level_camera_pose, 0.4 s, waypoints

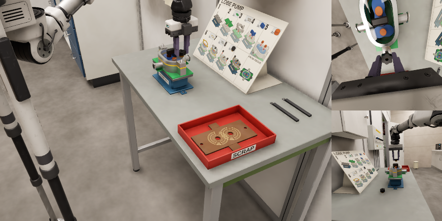R 46 456 1013, 0 100 0, 88 0 47, 30. Camera 633, -2 58 81, 100 3 0
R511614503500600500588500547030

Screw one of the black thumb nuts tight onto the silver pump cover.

R511616503500600500588500547001
